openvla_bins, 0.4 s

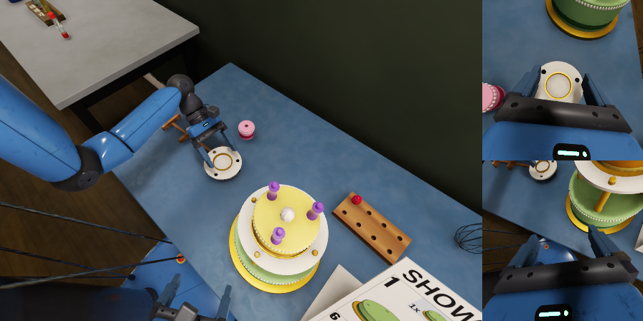R -78 253 451, 15 -23 96, 98 16 -12, 94. L -59 -16 703, 48 82 32, -75 57 -33, 80. Base. Camera 669, -2 -51 -86

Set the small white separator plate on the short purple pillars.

128 128 128 128 128 128 255 128 137 148 129 127 127 218 128 128 128
